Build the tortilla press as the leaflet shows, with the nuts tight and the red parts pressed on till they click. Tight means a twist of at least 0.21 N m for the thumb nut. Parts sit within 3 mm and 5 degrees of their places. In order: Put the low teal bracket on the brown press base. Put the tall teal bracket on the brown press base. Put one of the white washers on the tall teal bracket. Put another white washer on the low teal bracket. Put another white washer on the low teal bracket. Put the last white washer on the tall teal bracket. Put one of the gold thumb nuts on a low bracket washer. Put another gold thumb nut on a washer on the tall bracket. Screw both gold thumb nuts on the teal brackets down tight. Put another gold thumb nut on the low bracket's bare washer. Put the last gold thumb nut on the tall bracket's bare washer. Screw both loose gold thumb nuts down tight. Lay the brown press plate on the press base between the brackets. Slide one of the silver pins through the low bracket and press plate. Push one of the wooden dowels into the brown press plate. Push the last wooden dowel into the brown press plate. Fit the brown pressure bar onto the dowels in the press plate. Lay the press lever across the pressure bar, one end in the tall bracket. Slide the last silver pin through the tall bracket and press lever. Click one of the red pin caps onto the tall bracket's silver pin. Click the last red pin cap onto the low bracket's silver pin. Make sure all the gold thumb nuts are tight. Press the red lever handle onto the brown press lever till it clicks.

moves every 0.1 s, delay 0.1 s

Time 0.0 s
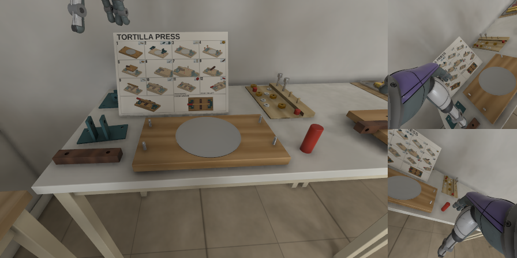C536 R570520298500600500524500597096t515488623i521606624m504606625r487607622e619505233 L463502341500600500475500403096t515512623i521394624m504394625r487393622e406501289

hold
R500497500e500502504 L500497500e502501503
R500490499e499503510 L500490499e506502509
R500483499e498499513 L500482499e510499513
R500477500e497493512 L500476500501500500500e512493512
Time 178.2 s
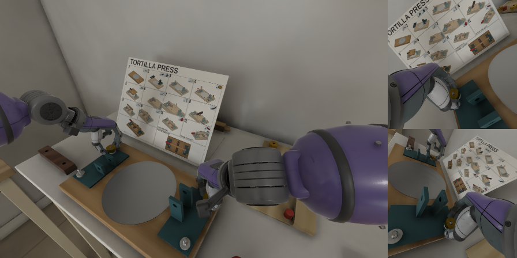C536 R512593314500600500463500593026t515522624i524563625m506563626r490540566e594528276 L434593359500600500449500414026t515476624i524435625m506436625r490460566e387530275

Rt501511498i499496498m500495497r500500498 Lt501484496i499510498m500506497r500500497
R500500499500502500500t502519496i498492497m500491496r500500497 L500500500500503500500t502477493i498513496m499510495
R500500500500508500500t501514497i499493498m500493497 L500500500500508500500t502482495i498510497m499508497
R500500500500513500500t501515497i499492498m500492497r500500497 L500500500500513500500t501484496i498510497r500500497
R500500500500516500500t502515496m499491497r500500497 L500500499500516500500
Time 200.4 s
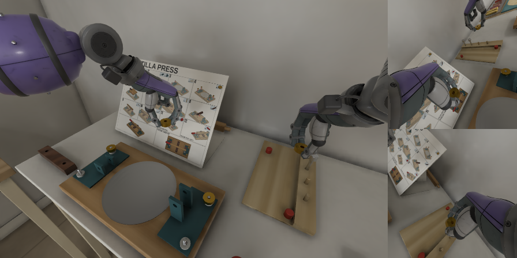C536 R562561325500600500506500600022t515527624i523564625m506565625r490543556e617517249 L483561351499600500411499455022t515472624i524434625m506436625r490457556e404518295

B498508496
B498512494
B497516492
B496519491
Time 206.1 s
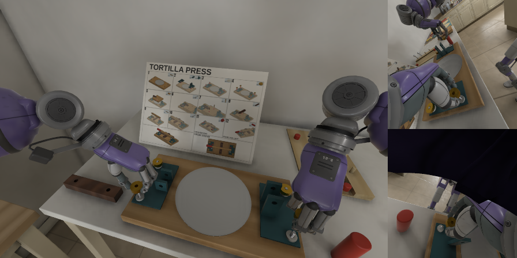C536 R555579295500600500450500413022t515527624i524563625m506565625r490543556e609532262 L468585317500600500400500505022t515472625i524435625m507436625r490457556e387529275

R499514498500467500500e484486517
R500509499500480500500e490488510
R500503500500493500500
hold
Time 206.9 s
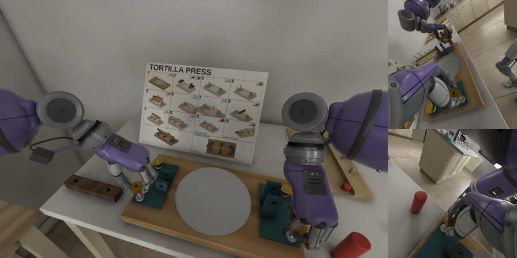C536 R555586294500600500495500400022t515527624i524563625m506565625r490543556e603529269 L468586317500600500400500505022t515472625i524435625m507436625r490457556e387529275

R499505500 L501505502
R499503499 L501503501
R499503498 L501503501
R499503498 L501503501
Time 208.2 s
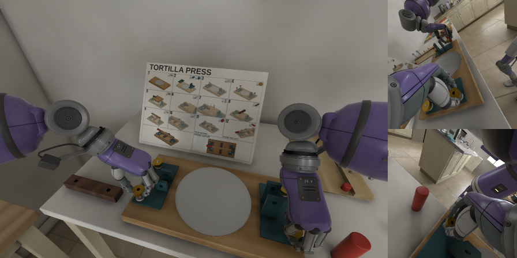C536 R555590294500600500494500400022t515527624i524563625m506565625r490543556e602532269 L468590318500600500400500505022t515472625i524435625m507436625r490457556e388530277

R500503500t500512497m500493498 L500503500m499505498
R500504500t500512497 L500504500t501489497
R500504501500504500500m500493497 L500504500499504500500i499506498
R500503500500522500500 L500503500499522500500
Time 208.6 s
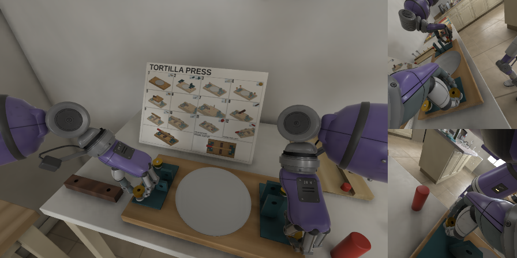C536 R555592294501600500494500400022t514528624i524564625m506565626r490543556e602532269 L468591318500600500400500506022t516472624i524434625m506436625r490457556e388530277

R500501500500542500500e520501479 L501501500500542500500e521499530
R499500501500552500500 L502500499500552500500
R499500501501552500500e526500466 L501500499500553500500
R500500501501553501500 L501500499500553500500
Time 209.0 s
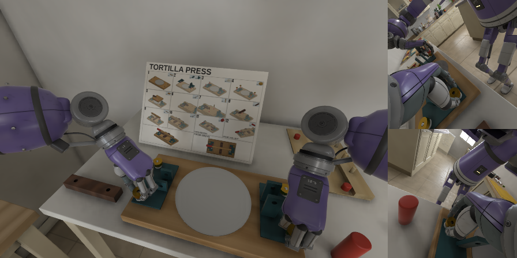C536 R555592294501600499436500423022t514528624i524564625m506565625r490543556e612533257 L468592318500600500422500563022t516472624i523434625m506437625r490457556e399530291

R500500501500549501500 L501500499500549501500t499489497i500505499m500503499
R500500501500531501500e513498476 L501500499500531501500e522498518
hold
L500500499500502500500
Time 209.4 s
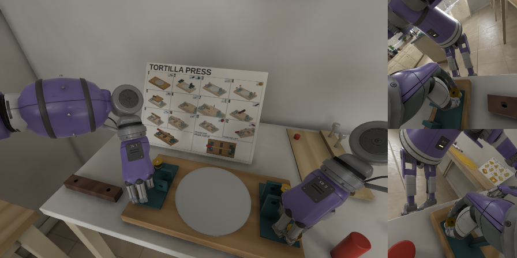C536 R555592294500600499405500468022t514528624i524564625m506565625r490543556e618533247 L468592317500600500468500595022t516473624i524435625m506438625r490457556e408530299

hold
hold
R501499502t500509498i499496499m500495498 L499499500t499491498i499503499m500502499
R502497502501499500500t500503500i500499500m500498500 L498498500t500497500i500501500m500501500
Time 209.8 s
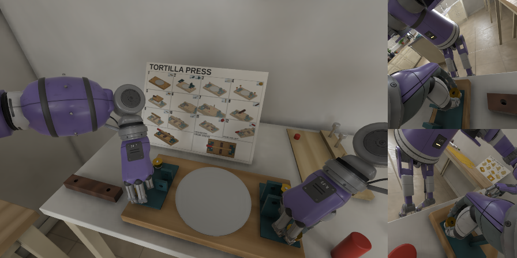C536 R555592294500600499405499470022t515528624i524564625m506565625r490543556e619532247 L468592317500600500470500595022t516473624i524435625m506437625r490457556e408530299

R501493502501497500500t500499500i500501500m500501500 L498494500500496500500t500501500i500499500m500499500
R501489502501493500500t500498500 L499490500500492500500t501501500i500499500m500499500
R500489501501485500500t500497500i500500499m500501499 L499489500500480500500t501502500i500498500m500499500
R500491501500478500500i500501500 L499491500500470501500i500499500m500498500
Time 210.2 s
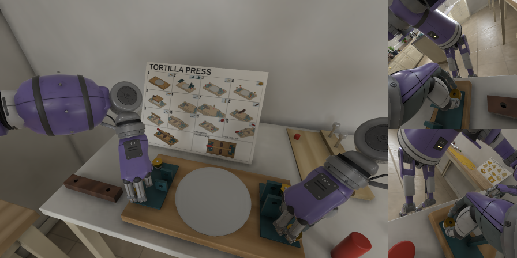C536 R555589294499600500406499466025t515527625i524567626m506567626r490543556e618532247 L468589317500600500464500593024t515474624i524434625m506436625r490457556e407529298

R500495500500484500500i500502500r500498504 L499495501500478500500t500501500i500499500m500497500r500502504
R500498500i500502500r500499505 Lt499500500m501497500r500503506
R501500500500499499500r500499506 L501500500500499500500i500499500r500503507
Rr500499506 Lr500501506
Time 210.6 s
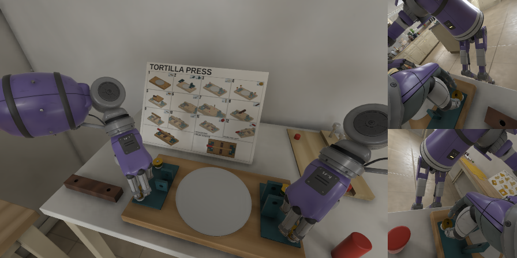C536 R555587295499600500415500447028t515525625i524568625m506568625r490542560e616531252 L468587317500600500439500579028t516475625i524432625m506433625r490459561e401529293

Rr500499505
R499500500500497500500t500504500i500498500m500497500r500499504 L500500500500497500500t500496500i500503500m500503500r500500503
R500501499500481500500t500506500i500496500m500495500e491498514 L500500499500481500500t500494500i500505500m500505500e487497488
R500501500500465500500t500506500i500496500m500495500 L499501500500464500500m500505500
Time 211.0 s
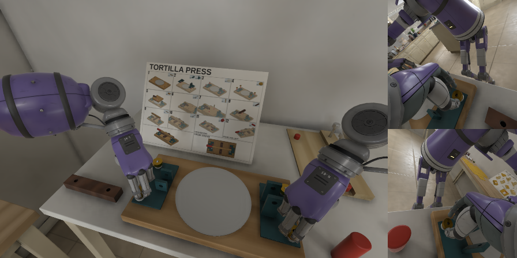C536 R555587295500600500416500445027t515526625i524568625m506568625r490541565e615531252 L468587317500600500437500578027t515474625i524432625m507433625r490460565e401529293

R499500501500458500500t500506500i500496500m500495500 L498501500500456500500t500495500i500505500m500505500
R499500500500455500500i500496500m500496500e477498529 L499500500500454500500t500496499i499502500m500502499
R500502500500455500500t501504499i499499500m500498500 L500500500501455500500t501482494i498509497m499508496r500499498
R500505500500461499500t502514495i499493498m500493497r500500498e481493520 L500500500501454499500t500498500i500501500m500501500r501500500
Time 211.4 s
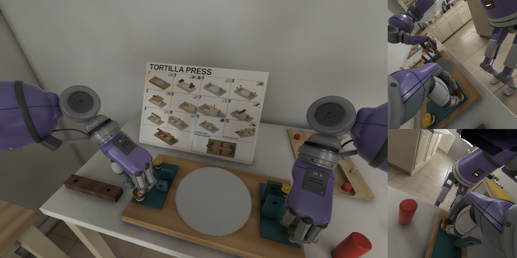C536 R555587294499600500461500408014t515533625i524562625m506561625r490540566e607531264 L468587317499600500404499529014t515468624i524438625m507439625r490460566e391529281

R500507500500493499500t500503499i500499500m500499499r499500500e495491506 L500502499500455499500t501488496i499506498m500506498r500500498
R500507500500526500500t499497501i500499501m500501501r500500501e511496489 L500504499500460500500t499508503i501497502m500498503r500500501
R501506500500539500500m500503502r500500501 L501505500500487500500i501499501m500498501
R501506501500539500500t499493502i500503502 L501505501500520499500
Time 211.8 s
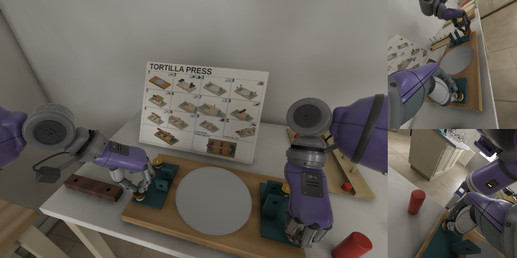C536 R555588294500600500475500403002t516540622i523557624m506558624r490540566e605528267 L468588317499600500407499464000t516458622i523443624m506444624r490460565e384530270

R500507501500537500500t500492502i501505502m500502501 L500507501499539500500
R500507501500541500500t500492502 L499508501499549501500i500498500e517497531
R500507502500546500500t500492502i501506502 L499508501499555501500t499504501
R501504502500548500500t500492502i501507502m500503501 L499508501499558500500i500498501
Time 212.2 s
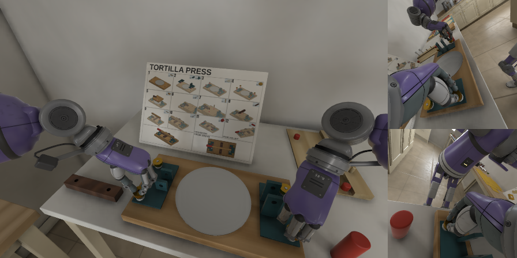C536 R555588294500600500426500433005t515537623i523556625m506558625r490540566e613530257 L468588318500600500401500510008t516463624i524442625m506440625r490460566e388529278

R501501502500544501500t500492502i501508502e519498462 L500507501499559500500t498506501
R500498502500513501500t501500500m500502501 L500504501500560500500i501498501
R499496502500476500500t500503499 L500501501500556500500t497506501
R499497502500457500500t500504499i499500500m500499500 L499498501499515500500e511497509
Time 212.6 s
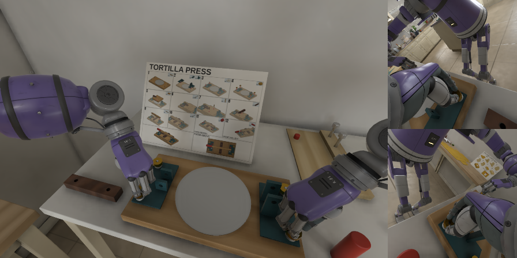C536 R555588294500600500403500476017t515530625i524562626m506561625r490540566e619529245 L468588318500600501445499583009t516465624i523442625m506440625r490460566e402529295

R499498501500453500500i499497499 L499496500499469500500t500499500i501497501
R498499499500452500500i500496499e475495537 L499496499500446500500i500499501
R499500499500451500500i500497499 L499498499500441500500t501497500i500501500
R500502500500452500500e476495528 L500499500500441500500e465499458
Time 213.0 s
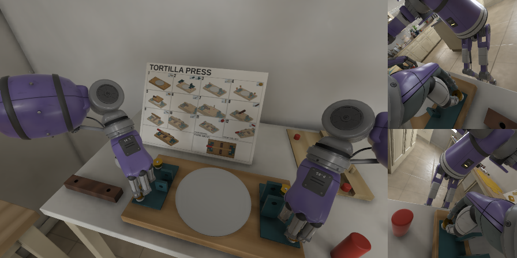C536 R555587294500600500440500420012t515533624i524561626m506560626r490540566e610529260 L468588318499600500427499568014t514468625i524438626m506440625r490460566e398529290

R500505500500455500500 L500499500500441499500
R500506500500482499500 L500501499500446499500
R500506500500515499500 L500503499500453499500
R501507500500533500500e515503484 L502504500501465499500
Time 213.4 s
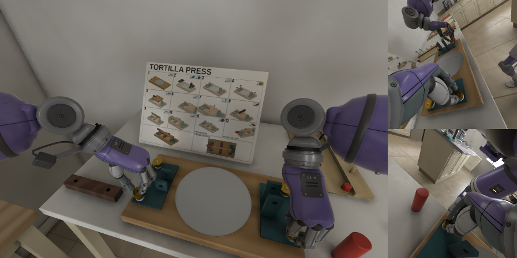C536 R555588294500600500491500400011t515533624i524559625m506560625r490540566e603528269 L468588317499600500400499490011t515466625i524440626m506440625r490460566e386529273

R501507501500537500500e518505480 L502505500500496499500
R500507502500536500500i500502501e519508477 L500506501499527500500
R500507502501538500500e520507474 L499507501499542501500
R501507502501543500500i500503501e521504470 L500507501500551500500t499501500i499500500m500499502
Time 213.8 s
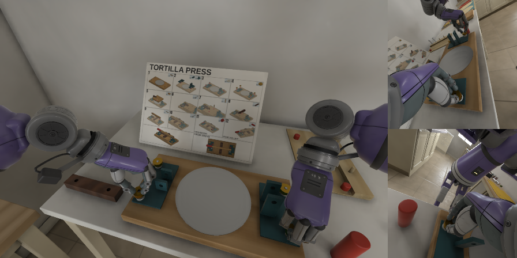C536 R555589294500600499446499416010t515534624i524558624m506559625r490540566e609530262 L468589318500600500402500480010t516466625i524440626m506441624r490460566e385530272

R501506502500548500500e523502464 L500506501499557500500e527498539
R501503503500549500500i500503502m501502501e521500461 L500506501499559501500m500498502e533498543
R501500502500538500500 L500505501499560501500m501497502e538500542
R500497502500502500500 L499502501499560500500t497501500e538500537
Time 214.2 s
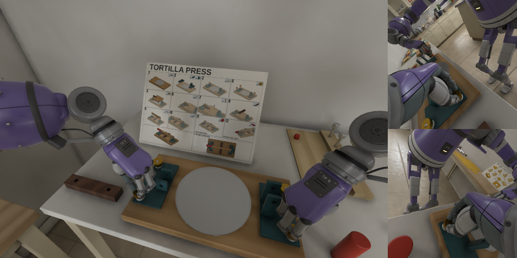C536 R555589294500600500406500467011t515534624i524559625m506559625r490540566e618530248 L468589318500600501417499556010t517466624i523440626m506443624r490460566e396528288

R499496502500469500500i500502501 L499499501499546500500m501495503
R499497502500455500500i500500499m499499500e481500535 L500496501499501501500
R499498500500452501500i500499499 L500495500500460501500i500501499m500495502
R499499499500452500500e475494535 L499497499500444500500t501500500m500498501
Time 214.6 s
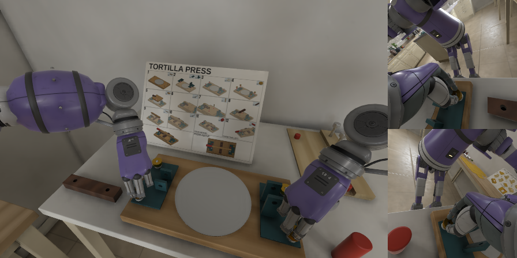C536 R555587294500600500419500441012t515534624i524561626m507561626r490540566e615530253 L468588317499600500455500589012t514467624i523439626m507439626r490460566e404528296

R499501500500451500500i500499500 L499499499500440499500m500501499
R500503501500453500500e476495527 L500500500500442499500m500503499
R500506500500463500500 L500500500500443499500i501499501
R500506500500493499500 L500501499501449499500
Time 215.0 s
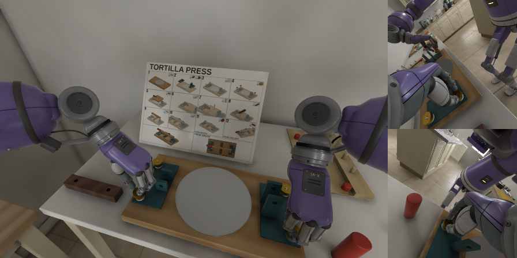C536 R555588294499600500479500402011t515534624i523560626m506560626r490540566e604528267 L468588317499600500403499524012t515467624i523441625m507439626r490460566e390529280

R500506499500522499500 L501503499501456500500m500500499
R501507500501534500500 L502504500500474499500
R501507501501536500500 L501505501500508499500
R500507502500536500500i501503500m501501500 L500507501500532500500e509497518
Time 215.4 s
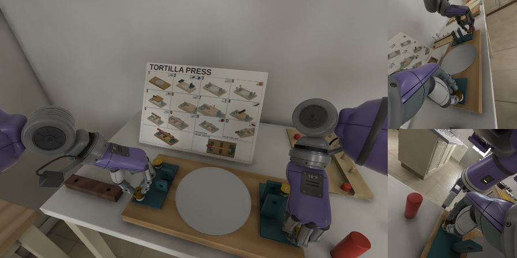C536 R555589294500600500465500406010t515534624i523558625m506559625r490540566e606530265 L468589318500600500407500463012t515467624i524440626m507440625r490460566e384530270

R500507502500540500500i501503501 L500507501499545501500m500499501
R501507502501544500500i500503501m501502501 L499506501499552501500i499500500
R501505502501547500500i500504501e523500462 L499506500499557501500m500498502
R501502502500550500500i500504501m500502501e521497460 L499506500499560500500
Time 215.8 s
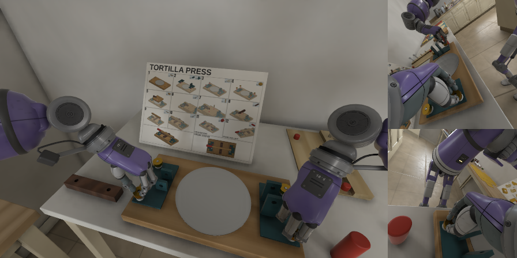C536 R555589294500600500420500440010t515534624i524558625m507559625r490540566e615531255 L468589318500600501402500522011t516466624i524440626m506441624r490460566e390529280

R501499502500529501500 L500504501499561500500i500501499
R500497502500489501500i500503501 L500501501499560501500t499499500m500497503e540497537
R499496502500462500500i500500501 L500498501499533501500m500496503
R499497501500453500500i500498500m500499500e479498537 L500496501500487500500i500501500
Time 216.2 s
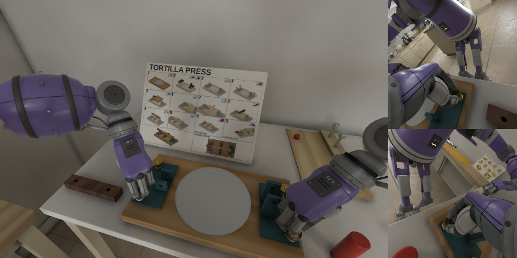C536 R555588294500600500405500468013t515534624i524562626m507561625r490540566e619530247 L468589318500600501455500589010t516466624i523440625m506442624r490460566e405528296

R499498499500451500500 L499496499500453500500m500496502
R499499499500452500500e476493533 L498497498500443500500t500501500m500499500
R499502500500451500500 L500499499500440500500m500501499
R500504501500453499500e476497526 L501499501500441499500i500499500
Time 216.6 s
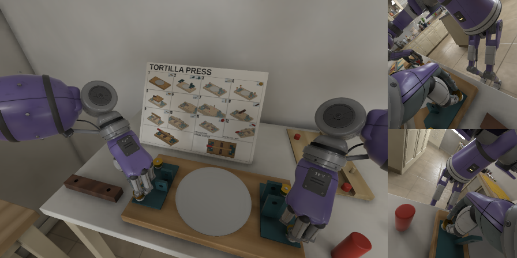C536 R555587294499600500450500413012t515534624i524560626m507560625r490540566e609529262 L468588317499600500418499558011t515466624i523441625m506438627r490460566e396528287

R500505501500471499500 L500500500500445499500m500501499
R500505500500504500500 L500502499500453499500m500501499
R501507499500526500500 L501504499500458499500
R501507500500533500500e516504483 L502504500500481499500
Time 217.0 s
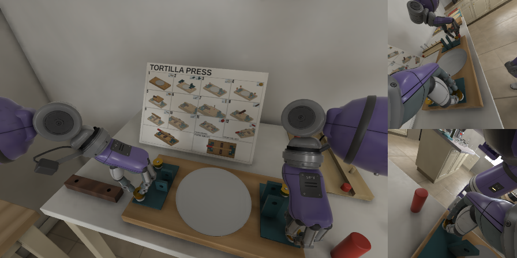C536 R555589295500600500485500401011t515534624i524559625m507560625r490540566e604530268 L468589318499600500402499480012t515467624i523440625m506440625r490460566e386529272

R500507501500535500500e517506481 L501505501500513499500
R500507502501535500500m500501501 L499506501500534500500
R500507502501539500500i500503501 L499506501500546501500e516497528
R500507502500544500500m499501501 L500506501499552501500t499500500m501498502e522494536
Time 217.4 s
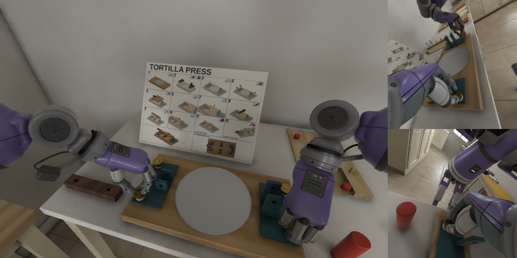C536 R555589294500600500440500420010t515534624i524558625m507559625r490540566e610531260 L468589318500600501401500487011t516466624i523440625m506442624r490460566e386529273

R500506502500548500500i500503501m499502501 L500506501499557501500t500496499i500501500m500499501r500500499
R501504502501550500500 L499506501499560500500t500491497i500503499m500501500r500500497
R501502503501538500500i500504501 L499505501499562500500t500486496i499506499m500503499
R500502503500518500500i500503501m500502501 L500502501499561501500t500488496r500500497e542497538
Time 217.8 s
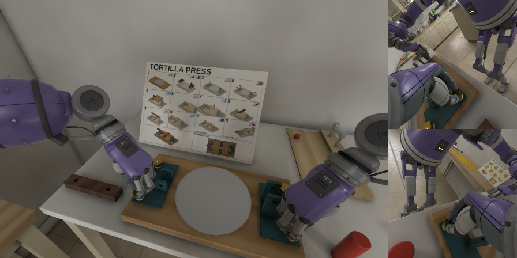C536 R555588294500600500403500474010t515534624i524559625m506559625r490540566e619531246 L468589318500600501422500563009t516465624i523440625m506442624r490459565e397528289

L500501501499546501500r500500497
Ri500502501m501502501 L500501501499521500500t502491497i499504498
Lt501494499i500503499m500498501r500500497
Lt501496499i500502499m500497501r500499497
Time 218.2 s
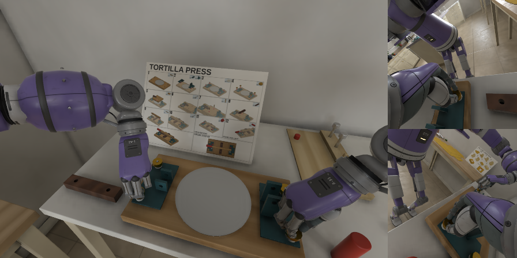C536 R555589294500600499401500489011t515534624i524560625m506560625r490540566e621531242 L468589317500600500474500597006t514464624i523440625m506445623r490459561e409527299

Lt501499500i500501500m500497502
R501501500500488500500 L501499500500485500500t501500500m500497501r500499500
R501497500500469500500e489497525 L501496500500461500500r500500502
R499496500500456500500i500501501 L500495500500446500500t501501500i500499500r500501503e465498469
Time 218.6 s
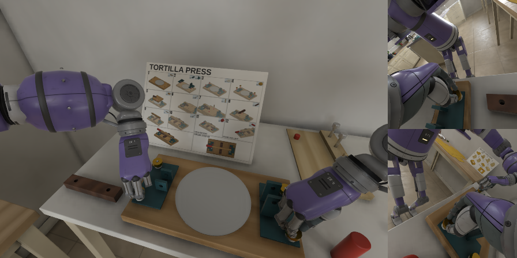C536 R555588295500600500402500481012t515534624i524561626m506561626r490540566e620531244 L468589318500600500466500594008t514464624i524440625m506442624r490458559e407528298

R499497500500452500500i500499500m500499500 L499496500500442500500i500501500r500501503e462497462
R499499500500452500500 L500498500500441499500t500502500i501500500r500501505e464501458
R500499500500453500500i500498499m500499499 L500499499500441499500i500501500r500500505
R500500501500456500500 L500500500500446499500
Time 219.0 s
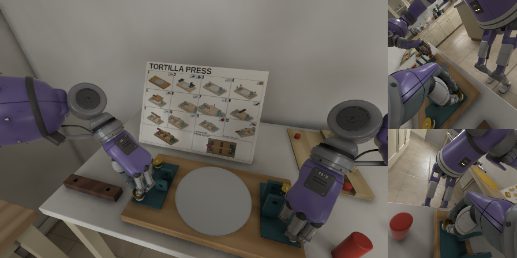C536 R555587294500600500436500424012t515534624i524561626m507561626r490540566e612530258 L468587317499600500407499538010t515465624i524440625m506441625r490460563e392527283

R499503500500462499500e481500522 L500503500500454499500r500500501
R500504500500466499500e483495518 L501503500501458499500
R500505500500484500500e491490509 L501503499501480499500
R500505500500512500500e503493497 L500505500500514499500i500499500
